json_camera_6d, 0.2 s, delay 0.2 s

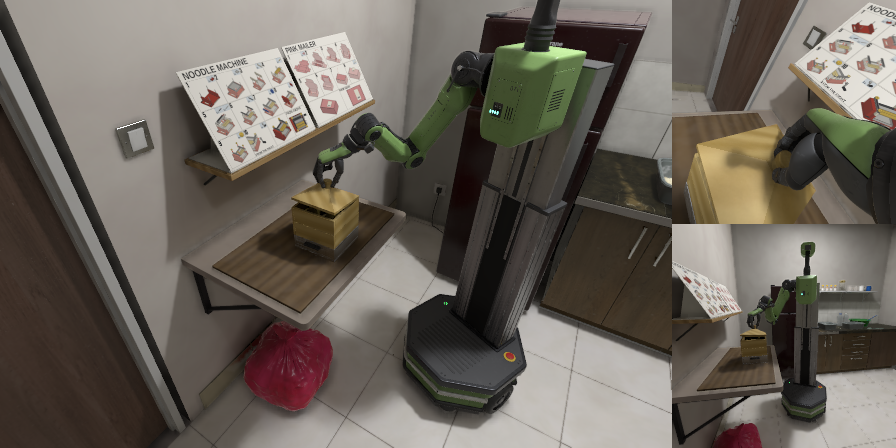R -30 -133 1208, -15 83 53, -99 -10 -12, 15, tips 15 28 124, 25 58 126, 6 60 125, -10 43 55. Base. Camera 828, -1 -82 -57
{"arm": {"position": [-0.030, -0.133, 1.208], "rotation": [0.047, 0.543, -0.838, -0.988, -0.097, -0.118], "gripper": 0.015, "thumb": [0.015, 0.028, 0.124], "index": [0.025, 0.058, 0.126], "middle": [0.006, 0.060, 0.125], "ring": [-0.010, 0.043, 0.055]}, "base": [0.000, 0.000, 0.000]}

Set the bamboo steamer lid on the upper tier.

{"arm": {"position": [-0.031, -0.133, 1.207], "rotation": [0.048, 0.556, -0.830, -0.991, -0.080, -0.111], "gripper": 0.001, "thumb": [0.018, 0.046, 0.119], "index": [0.021, 0.046, 0.121], "middle": [0.006, 0.053, 0.122], "ring": [-0.010, 0.044, 0.055]}, "base": [0.000, 0.000, 0.000]}
